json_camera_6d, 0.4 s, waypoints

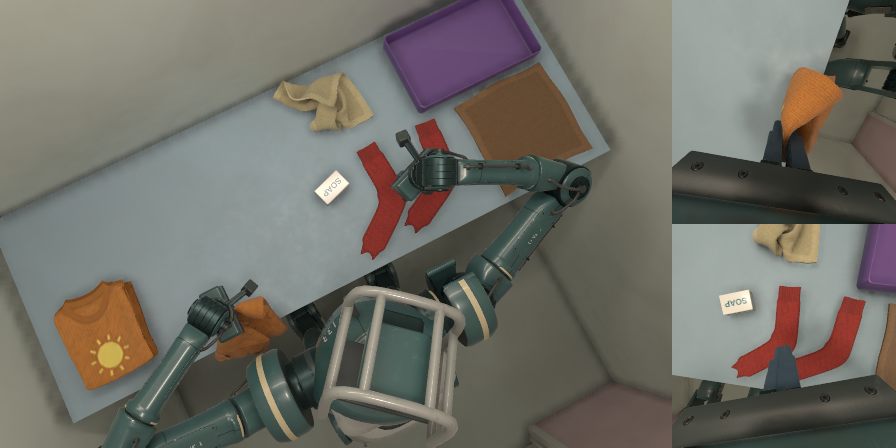R 152 -108 1110, -19 -6 98, 68 -73 9, 0. L -241 203 1128, 0 14 99, 46 88 -12, 6. Base. Camera 2061, 0 -13 -99
{"right": {"position": [0.152, -0.108, 1.110], "rotation": [-0.707, -0.684, -0.180, 0.681, -0.727, 0.088], "gripper": 0.000}, "left": {"position": [-0.241, 0.203, 1.128], "rotation": [0.889, -0.452, 0.068, 0.457, 0.880, -0.125], "gripper": 0.006}, "base": [0.000, 0.000, 0.000]}

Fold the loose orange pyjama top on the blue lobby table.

{"right": {"position": [0.152, -0.108, 1.110], "rotation": [-0.707, -0.684, -0.180, 0.681, -0.727, 0.088], "gripper": 0.002}, "left": {"position": [-0.244, 0.189, 1.139], "rotation": [0.889, -0.452, 0.068, 0.457, 0.876, -0.151], "gripper": 0.005}, "base": [0.000, 0.000, 0.000]}
